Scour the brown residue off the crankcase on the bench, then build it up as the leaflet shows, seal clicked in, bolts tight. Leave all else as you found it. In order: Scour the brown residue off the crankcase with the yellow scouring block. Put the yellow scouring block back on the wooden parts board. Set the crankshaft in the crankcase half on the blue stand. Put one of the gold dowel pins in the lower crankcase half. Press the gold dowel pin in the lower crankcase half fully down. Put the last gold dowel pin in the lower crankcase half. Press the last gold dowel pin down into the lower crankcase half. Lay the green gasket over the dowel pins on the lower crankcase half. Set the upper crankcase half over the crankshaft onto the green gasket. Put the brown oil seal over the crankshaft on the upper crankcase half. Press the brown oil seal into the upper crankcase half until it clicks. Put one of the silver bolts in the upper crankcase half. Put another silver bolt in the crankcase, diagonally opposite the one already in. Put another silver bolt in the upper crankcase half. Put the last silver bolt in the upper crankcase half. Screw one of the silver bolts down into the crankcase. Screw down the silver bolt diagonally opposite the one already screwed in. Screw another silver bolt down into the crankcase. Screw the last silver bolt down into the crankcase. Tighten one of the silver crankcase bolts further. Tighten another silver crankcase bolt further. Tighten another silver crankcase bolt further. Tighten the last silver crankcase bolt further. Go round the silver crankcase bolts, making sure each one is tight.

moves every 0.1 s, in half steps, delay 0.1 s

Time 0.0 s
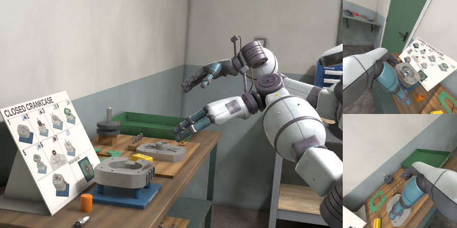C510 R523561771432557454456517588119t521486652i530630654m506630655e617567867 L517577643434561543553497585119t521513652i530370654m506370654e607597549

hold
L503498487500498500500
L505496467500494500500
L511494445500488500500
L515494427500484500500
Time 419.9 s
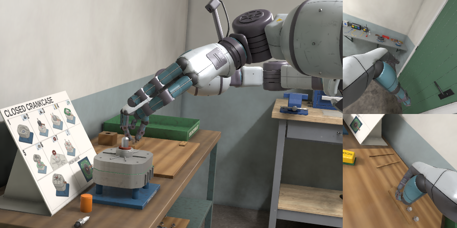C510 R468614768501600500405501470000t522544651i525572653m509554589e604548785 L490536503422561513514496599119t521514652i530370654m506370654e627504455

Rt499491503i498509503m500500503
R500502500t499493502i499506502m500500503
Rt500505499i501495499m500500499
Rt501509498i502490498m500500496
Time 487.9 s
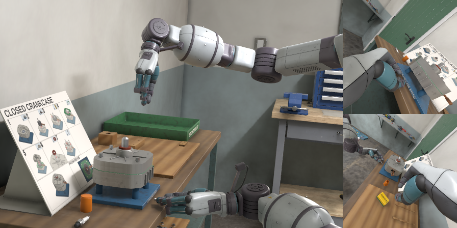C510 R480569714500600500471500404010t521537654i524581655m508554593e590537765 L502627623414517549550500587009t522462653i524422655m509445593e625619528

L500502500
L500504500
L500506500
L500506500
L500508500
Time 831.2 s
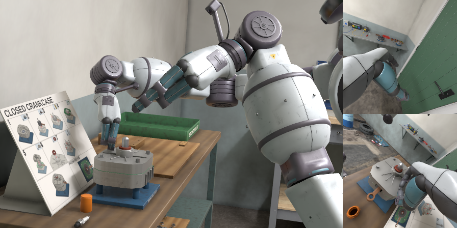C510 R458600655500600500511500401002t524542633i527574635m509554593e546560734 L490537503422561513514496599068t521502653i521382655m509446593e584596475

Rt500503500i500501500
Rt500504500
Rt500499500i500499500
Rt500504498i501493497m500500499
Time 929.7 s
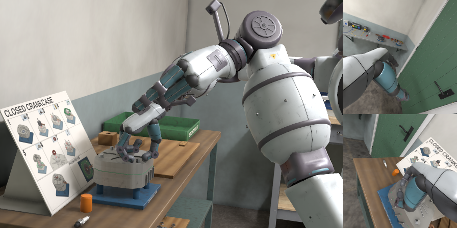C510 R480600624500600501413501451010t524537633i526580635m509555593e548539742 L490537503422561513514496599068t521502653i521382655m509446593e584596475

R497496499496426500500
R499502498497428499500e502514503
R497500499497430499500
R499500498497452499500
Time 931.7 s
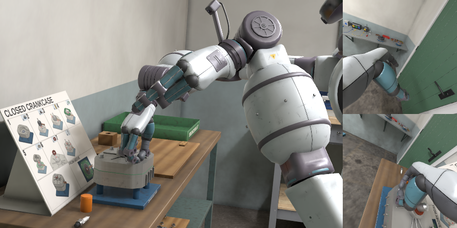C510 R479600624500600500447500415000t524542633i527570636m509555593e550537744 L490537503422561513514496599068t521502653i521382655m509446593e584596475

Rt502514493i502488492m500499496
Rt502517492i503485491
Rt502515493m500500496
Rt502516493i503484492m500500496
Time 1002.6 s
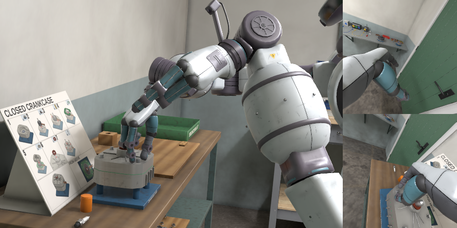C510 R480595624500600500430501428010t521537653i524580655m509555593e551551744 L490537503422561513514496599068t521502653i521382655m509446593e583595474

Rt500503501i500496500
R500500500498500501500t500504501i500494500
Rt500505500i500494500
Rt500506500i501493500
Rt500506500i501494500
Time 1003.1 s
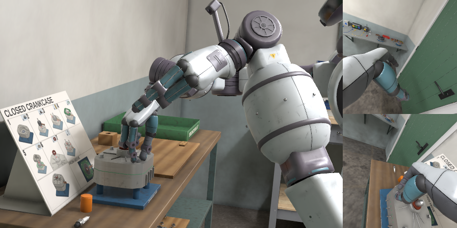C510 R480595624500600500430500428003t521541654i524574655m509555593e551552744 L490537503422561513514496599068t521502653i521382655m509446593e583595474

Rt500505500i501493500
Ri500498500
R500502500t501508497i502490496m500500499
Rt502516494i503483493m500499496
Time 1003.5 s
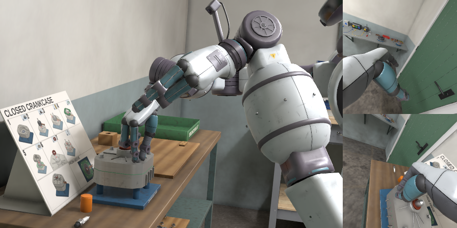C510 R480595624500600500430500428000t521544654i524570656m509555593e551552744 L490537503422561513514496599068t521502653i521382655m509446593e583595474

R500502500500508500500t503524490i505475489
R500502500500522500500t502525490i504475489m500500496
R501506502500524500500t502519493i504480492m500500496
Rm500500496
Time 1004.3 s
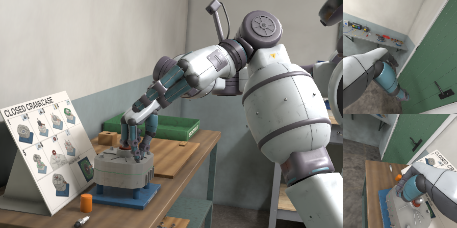C510 R480594624499600499422499437000t522550652i528566655m508554589e551551744 L490537503422561513514496599068t521502653i521382655m509446593e583596474

R501510502502516499500t500500501i499499500
R502512503500526500500t501503499i501494498m500500499
R501512502500520500500m501500497
Rt501504499i501491498
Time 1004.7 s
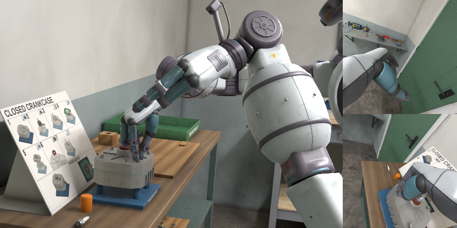C510 R480594624499600499415499447000t521552653i525568656m508554592e550552743 L490537503422561513514496599068t521502653i521382655m509446593e583596474

Rm500500497
Rm500500498
hold
R501512502501510497500i501491497e499500498
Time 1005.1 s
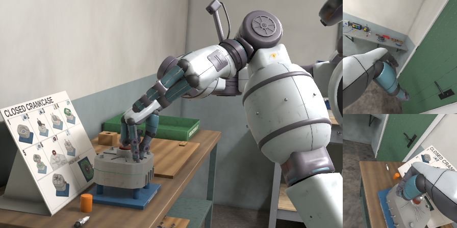C510 R480594624499600499414499448000t521552653i525567656m509554589e550552743 L490537503422561513514496599068t521502653i521382655m509446593e583595474

R499512503501522497500e493498492
R499512503500526500500e493498492
Re497504495
hold
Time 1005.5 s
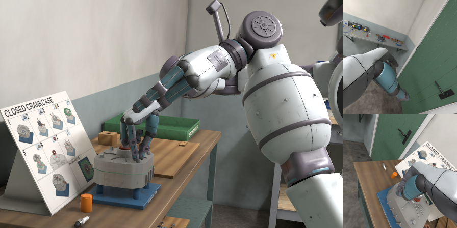C510 R480594624499600499409499460000t520552653i525567656m509554589e549551742 L490537503422561513514496599068t521502653i521382655m509446593e583596474

hold
hold
R501512502502514499500
R499512503502528499500
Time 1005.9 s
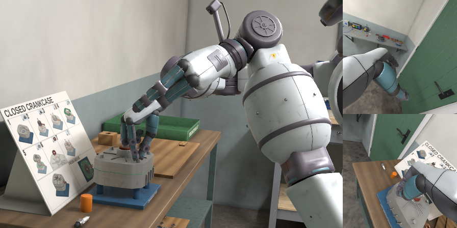C510 R480594624499600499408499461000t520552653i525567656m509554589e549551742 L490537503422561513514496599068t521502653i521382655m509446593e583595474

R501512502502524499500
hold
hold
hold
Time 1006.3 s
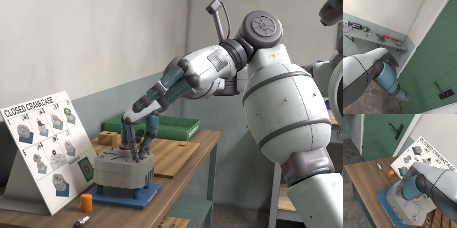C510 R480594624499600500404499473000t520552653i525567656m509554589e547551739 L490537503422561513514496599068t521502653i521382655m509446593e583595474

R499512503499514498500
R499512503499526498500
R501512502502522499500
Rt502505498m500500499
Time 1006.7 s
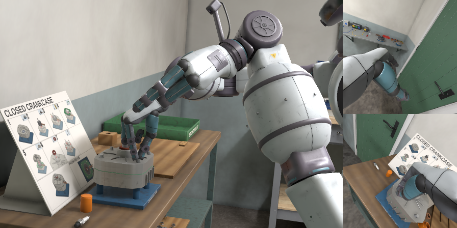C510 R480594624500600499401500483000t520552653i525566656m509554589e547552738 L490537503422561513514496599068t521502653i521382655m509446593e583595474

Rt502506498i501490497
Rt502507498i501489497m500500498
Rt502508497i501488496
R501512502500508500500t502506498i501491497
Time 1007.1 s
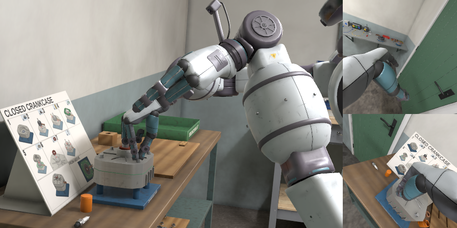C510 R480594624499600500401499485000t520551653i525565655m509554587e546551737 L490537503422561513514496599068t521502653i521382655m509446593e583595474

R501512502499522498500t502504500i501496499e491500484
R501512502501526497500m500500502
R501512502502516499500m500500503
Rt502502499i500498499
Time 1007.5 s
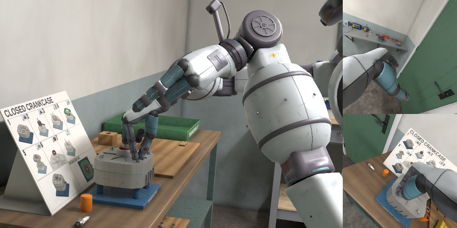C510 R480594624500600499400500497000t519551653i525566655m509554588e545551735 L490537503422561513514496599068t521502653i521382655m509446593e583595474

Rm500500503
Rt502500500i500499500
R500512500502502499500m500500502
R503512501502514499500t502504499i500497499
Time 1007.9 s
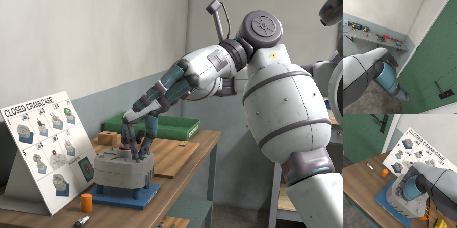C510 R480594624499600499400499498000t519550653i525565655m509554591e544551734 L490537503422561513514496599068t521502653i521382655m509446593e583595474

R503512501499526498500t503508498i501493498m500500499
R500512500499522498500t503507498m500500497
R500512500502510499500
hold
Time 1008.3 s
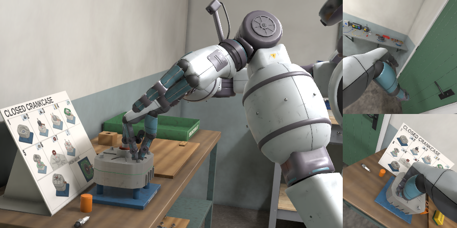C510 R480594624500600499401500511000t519551653i525565655m509554589e543552732 L490537503422561513514496599068t521502653i521382655m509446593e583595474

hold
Rt503508498i501492497m500500499
R498502501500500500500
Rt505524491i505473489m500500498
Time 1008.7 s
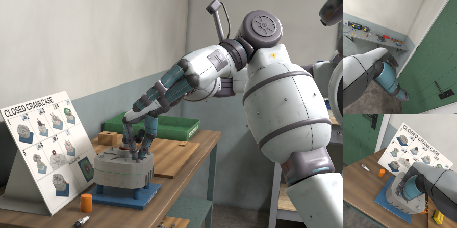C510 R480594624499600500401500511000t519551653i525566655m509554588e542552731 L490537503422561513514496599068t521502653i521382655m509446593e583595474

Rt504519493i503480492m500500496
R500502500t504516495i503483494
Rt502502500i500498500m500500499
R500500500t503511497i502488496m500500501
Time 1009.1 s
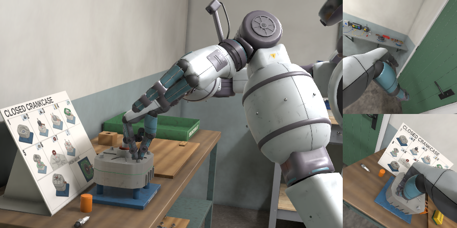C510 R480594624499600500401499511000t519552653i525566655m509554584e542551731 L490537503422561513514496599068t521502653i521382655m509446593e583595474

Rt503508498i502490497
Rt504519492i504477491m500501499
Rt502499500i500499500m500500499
R500500500t502498499i500501500m500500503
Rt502500499i500499499m500500505
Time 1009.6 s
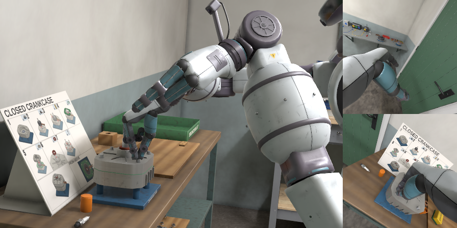C510 R480594624499600500401500511000t519552653i527565655m509555585e542551731 L490537503422561513514496599068t521502653i521382655m509446593e583595474

Rt502507497i501494498
Rt502510497i501494498m500500501
Rt502512496i501493497m500500498
Rt502507497i501498499m500500499
Rt501496499i499511502m500500502
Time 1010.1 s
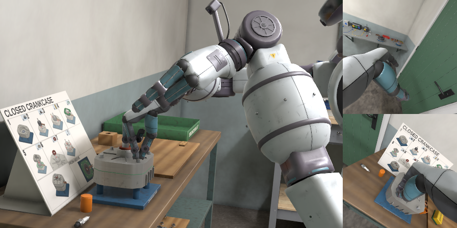C510 R480594624499600500401499511000t519549653i527562654m509555588e542551731 L490537503422561513514496599068t521502653i521382655m509446593e583595474

Rt501487500i498519502m500500505
Rt501485500i498522502
Rt500489501i497518501
Rt501496500i499505499
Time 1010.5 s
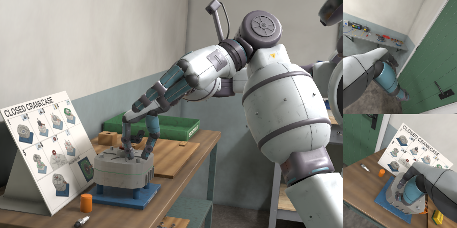C510 R480594624499600500401499511011t520536652i525580656m509554592e542551731 L490537503422561513514496599068t521502653i521382655m509446593e583595474

hold
Rt501501500i500497498
R500504500i499499499
R502508499i499499500
Rt500501500
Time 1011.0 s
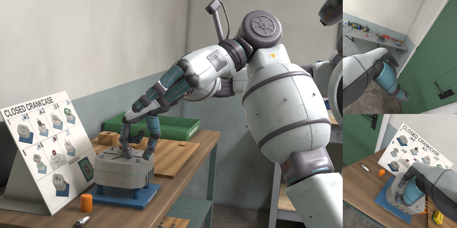C510 R480594624499600500401499511013t521535653i524581655m509555593e542551731 L490537503422561513514496599068t521502653i521382655m509446593e583595474

hold
R501500502
hold
hold
R500478500t500497501i499503500
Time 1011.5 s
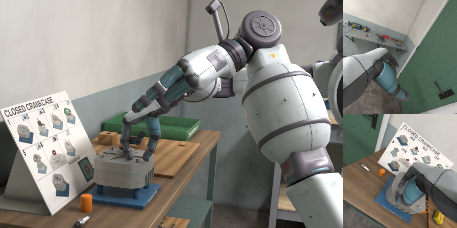C510 R480595624499600500401499511012t521536653i523580655m509555593e543552731 L490537503422561513514496599068t521502653i521382655m509446593e583595474

R496454500t500498501i499502500
R480434502t500495500i499505499
R461434508501498497500t501493500i499507500e493458495
R429458517501494497500t501492500i499509500e493468492
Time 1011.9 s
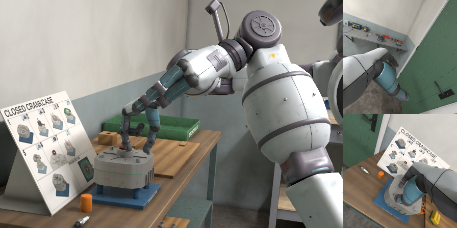C510 R479587624499600500401499511015t521533653i523583655m509555593e542549731 L490537503422561513514496599068t521502653i521382655m509446593e583595474

R406484520500490500500e495482496
R404508521500490500500t500497500
R417508519500492500500
R437504514
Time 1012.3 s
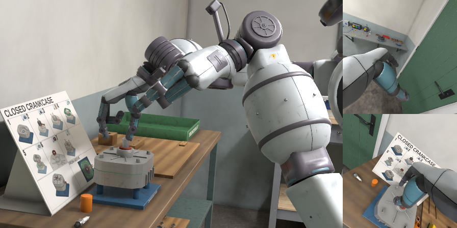C510 R463582628501600500400501505027t521526653i522591655m509555593e540544729 L490537503422561513514496599068t521502653i521382655m509446593e583596474

R457502510499498503500
R478502505499498503500
hold
hold
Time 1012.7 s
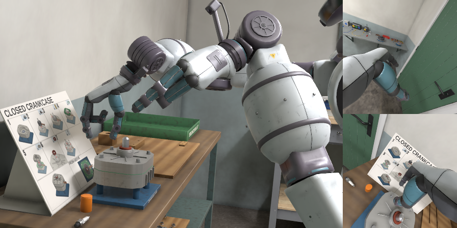C510 R453582630501600500400501503028t521525653i522592655m509555593e539545727 L490537503422561513514496599068t521502653i521382655m509446593e583595474

hold
hold
Rt500496501i500506501
Rt500484502i499518501
Rt500471501i499529500
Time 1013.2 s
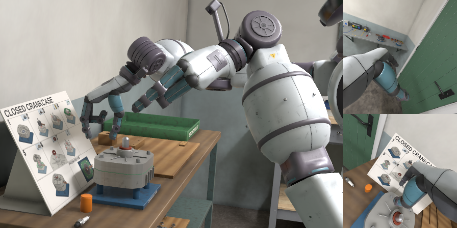C510 R453582630501600500400501503029t521525653i522593656m509555593e540545727 L490537503422561513514496599068t521502653i521382655m509446593e583595474

Rt500467498i500531497
Rt500476496
hold
hold
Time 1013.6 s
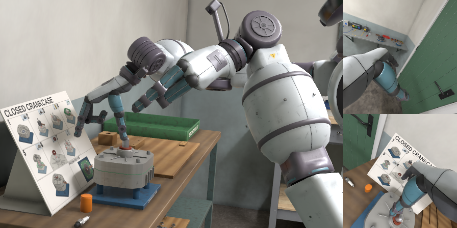C510 R453582630501600500400501503080t521491653i521626654m509555593e540545727 L490537503422561513514496599068t521502653i521382655m509446593e583595474

hold
Rt500499500
hold
Rt500503501i500498501
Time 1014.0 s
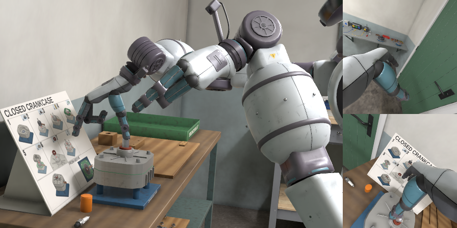C510 R453582630501600500400501503086t521486652i522629653m509555593e540545727 L490537503422561513514496599068t521502653i521382655m509446593e583595474

R500506500t500510502i500489502
R500514500t500511501i500486502
R500520500t500512501i500485501
R500522500t500510500i500489500e501502502
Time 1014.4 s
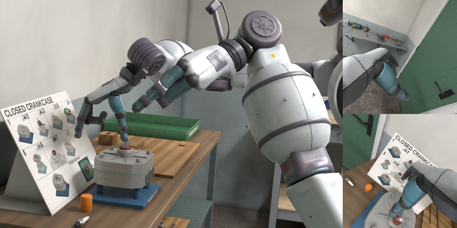C510 R453583630500600500400500503072t521494653i522619655m509555593e540546727 L490537503422561513514496599068t521502653i521382655m509446593e583595474

R500522500t500511500i500490500e501502502
R500522500t500511500i500489495e503510501
R502522499t500510497i501489489e503514501
R500522500t501510491i502490484
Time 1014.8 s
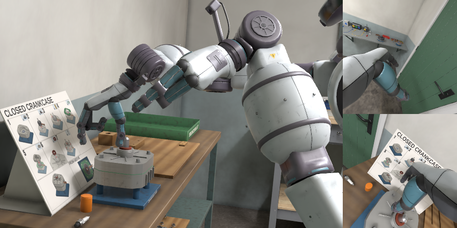C510 R453588630501600500400501503052t521507653i522604654m509555593e540547728 L490537503422561513514496599068t521502653i521382655m509446593e583595474

R500522500t502510485i503491485
R500522500t502509483i502491491
R500516500t502507488i502491497
Rt500508494i501490500
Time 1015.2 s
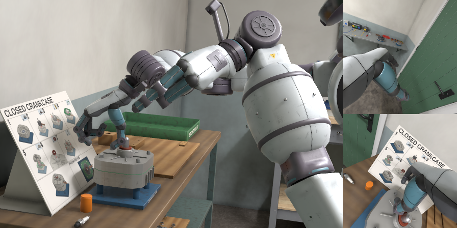C510 R453592630500600500400500503031t524521639i525591636m509555593e540550728 L490537503422561513514496599068t521502653i521382655m509446593e583595474

Rt500509498i501495500
Rt500509499i501495499
Ri500497500
Rt500502500
